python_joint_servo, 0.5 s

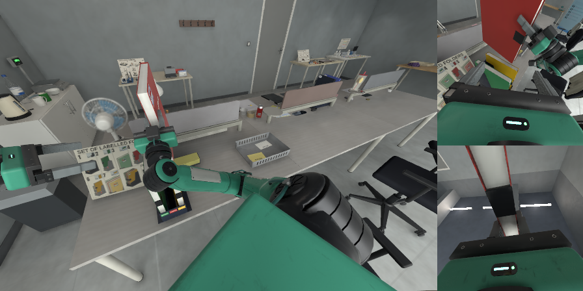R joints 34 26 -41 134 123 85 -135, 561 -232 562, 82 -44 37, 49 87 -5, 28. L joints 88 41 -81 105 -52 37 -39, 577 -22 520, 4 -93 -36, -100 -5 2, 110. Torso joints 740. Base. Camera 115 -63 791, 52 -56 -64, -73 -68 0
right.servo_j([0.596, 0.450, -0.723, 2.335, 2.145, 1.476, -2.349])
right.gripper.move(0.028)
left.servo_j([1.543, 0.708, -1.410, 1.837, -0.914, 0.641, -0.672])
left.gripper.move(0.110)
torso.move(0.740)
base.move(0.000, 0.000, 0.000)

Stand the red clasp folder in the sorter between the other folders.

right.servo_j([0.632, 0.291, -0.793, 2.391, 2.198, 1.585, -2.444])
right.gripper.move(0.000)
